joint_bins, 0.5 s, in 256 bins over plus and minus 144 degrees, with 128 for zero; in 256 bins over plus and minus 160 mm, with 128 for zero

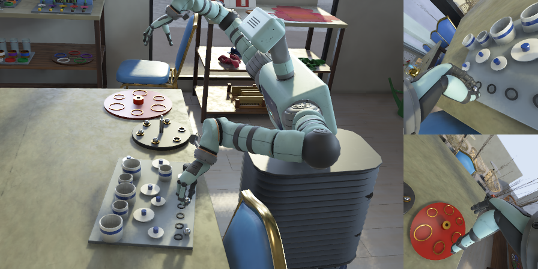R joints 144 100 -88 106 -115 99 -173, 555 -334 275, 0 0 -100, 100 0 0, 81, tips 13 -10 103, 18 89 104, 3 90 105. L joints 104 104 -82 130 92 -98 129, 521 379 53, 0 0 -100, -73 -68 0, 13, tips 13 -27 104, 17 -53 105, 3 -53 105. Torso joints 65. Base. Camera 675 1303 765, -17 -86 -48, -99 16 7

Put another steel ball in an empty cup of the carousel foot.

128 128 128 128 128 128 128 255 128 128 128 128 128 128 128 128 128 135 115 127 134 134 119 140 1 128 127 128 128 130 128 128 129 128 128 128 128 128
